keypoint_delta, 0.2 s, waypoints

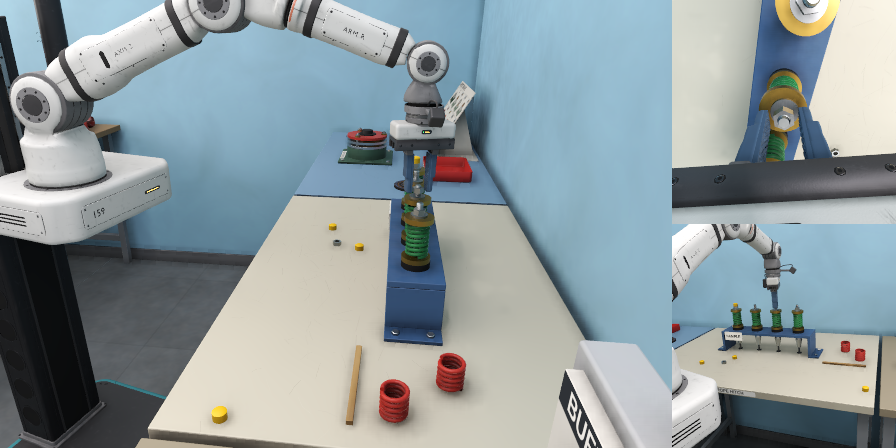R 159 286 894, 0 100 0, -99 0 -16, 28. Base. Camera 507, 0 38 92, 100 -1 0

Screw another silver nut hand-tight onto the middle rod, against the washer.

R500500500473501495528501504 B499500500
